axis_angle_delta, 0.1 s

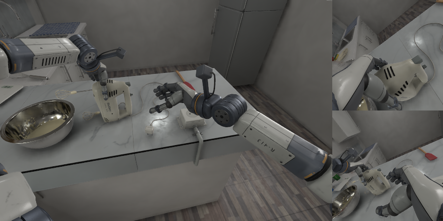R 456 249 212, -32 85 -42, 93 36 3, 75, tips 14 2 124, 21 92 126, 4 92 125, -12 92 122, -27 94 108. L 492 507 157, 1 0 -100, -73 -68 -1, 96, tips 15 12 123, 21 -105 124, 4 -106 125, -13 -107 122, -28 -104 102. Camera 115 39 507, 68 35 -65, 46 -89 0

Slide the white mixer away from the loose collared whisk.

right position: 0.0 0.0 0.0; gripper: 7.5; thumb: 0.0 0.0 0.0; index: 0.0 0.0 0.0; middle: 0.0 0.1 0.0; ring: 0.0 0.0 0.0; little: 0.0 0.0 0.0
left position: 0.0 0.0 0.0; gripper: 9.3; thumb: 0.0 -0.4 0.1; index: 0.0 0.7 0.1; middle: 0.0 0.5 0.0; ring: 0.0 0.5 0.0; little: 0.0 0.3 0.2
